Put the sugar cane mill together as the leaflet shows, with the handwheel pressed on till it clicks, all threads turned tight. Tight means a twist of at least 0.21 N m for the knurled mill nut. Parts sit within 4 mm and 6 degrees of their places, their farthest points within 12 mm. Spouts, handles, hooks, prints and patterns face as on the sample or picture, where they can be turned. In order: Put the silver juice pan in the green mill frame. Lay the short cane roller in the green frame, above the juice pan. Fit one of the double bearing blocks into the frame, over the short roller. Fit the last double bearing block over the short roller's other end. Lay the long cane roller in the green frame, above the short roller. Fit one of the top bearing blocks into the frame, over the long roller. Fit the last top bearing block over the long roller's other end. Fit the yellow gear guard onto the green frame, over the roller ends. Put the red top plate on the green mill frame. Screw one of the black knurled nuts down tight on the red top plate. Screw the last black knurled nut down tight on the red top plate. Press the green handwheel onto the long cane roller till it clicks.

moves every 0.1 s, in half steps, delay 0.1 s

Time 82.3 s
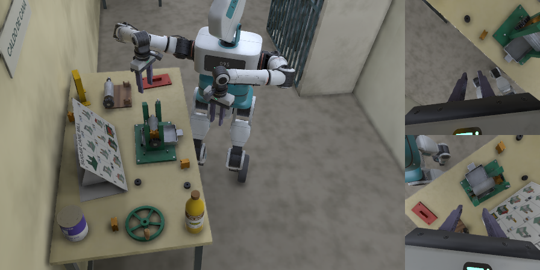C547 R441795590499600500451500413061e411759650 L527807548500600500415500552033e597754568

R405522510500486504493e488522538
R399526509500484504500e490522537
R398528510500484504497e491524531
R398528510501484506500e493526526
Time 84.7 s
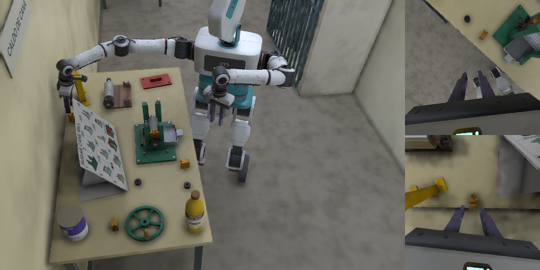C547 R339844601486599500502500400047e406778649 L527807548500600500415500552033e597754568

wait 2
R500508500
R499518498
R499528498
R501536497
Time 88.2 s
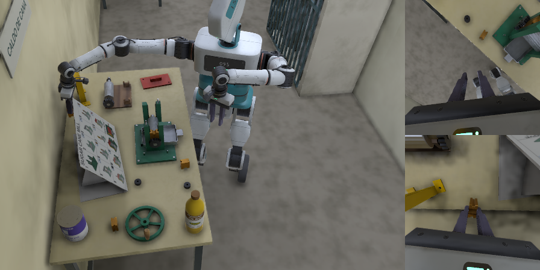C547 R341845600486599500502500400023e406779651 L527807548501600500415500552033e597754568

R557422493
R575428491499498498500
R586438491499496498500
R593446491
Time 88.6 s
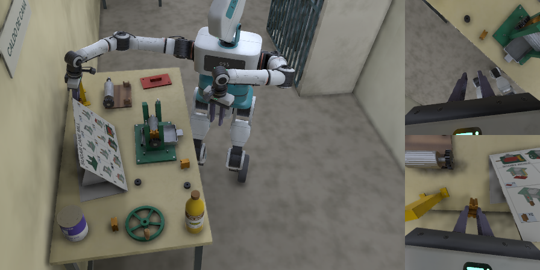C547 R354828599485599499504500400023e405777659 L527807548501600500415500552033e597754568

R597450489502496499500
R599450488
R600450489501496497500
R600452489
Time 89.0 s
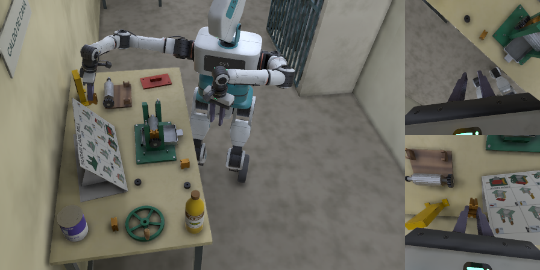C547 R375818597485599499507500400023e405778664 L527807548501600500415500552033e597754568

R601456488499496498500
R603458487501494497500
R603460487e505468485
R603464487502496499500e507458481
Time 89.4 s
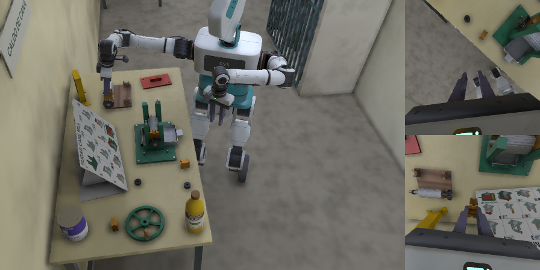C547 R396808594486599498510500400023e406776663 L527807548501600500415500552033e597754568

R606466488500496500500e509458480
R607468487501496497500e510460475
R607470487501496497500e511460469
R607472487501496497500e516452466
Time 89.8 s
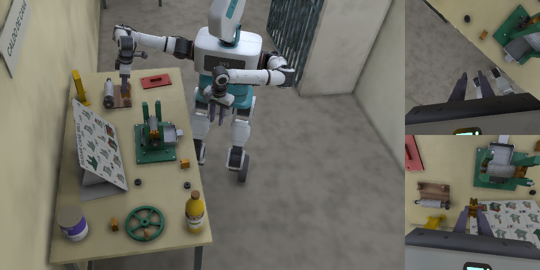C547 R419801592485599498512500401023e407767659 L527807548501600500415500552033e597754568

R606474488501496497500
R602476490501496497500
R586486491501496497500
R564496493
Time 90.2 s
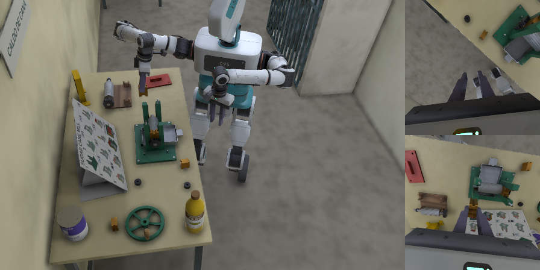C547 R440796589485599498515500401023e411757651 L527807548501600500415500552033e597754568

R535508495501498497500
R513516499
R503516501
R502510499
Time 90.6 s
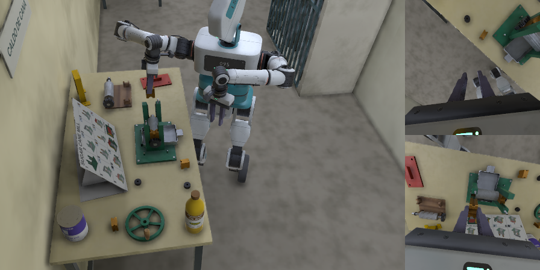C547 R446798588486599498516500401023e413755647 L527807548501600500415500552033e597754568

hold
hold
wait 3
R500506500499500503500
R500516500499498503500
